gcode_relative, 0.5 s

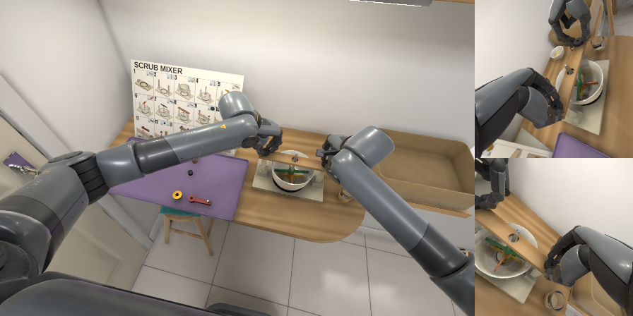R 584 -169 150, 0 0 -100, 100 5 0, 20, tips 16 27 123, 25 64 125, 6 64 124, -13 40 59. L 593 18 150, -1 2 -100, -68 73 2, 19, tips 17 -29 123, 25 -65 124, 6 -65 124, -13 -41 58. Base. Head 11 53. Camera 122 15 714, 59 12 -80, 20 -98 0

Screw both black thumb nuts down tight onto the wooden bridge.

T1 G91 G1 X-0.2 Y0.3 Z0.9 A0.2 B-0.2 C-39.4 S19.4
T1 M100 (thumb) -1.0 -7.0 1.2
T1 M100 (index) 0.0 4.4 1.4
T1 M100 (middle) 0.0 1.9 1.1
T1 M100 (ring) -0.2 0.8 -0.5
T2 G91 G1 X0.1 Y1.6 Z0.4 A-0.5 B0.0 C-39.3 S4.9
T2 M100 (thumb) 0.0 6.6 2.6
T2 M100 (index) 0.0 -1.6 0.7
T2 M100 (middle) 0.0 -2.7 1.6
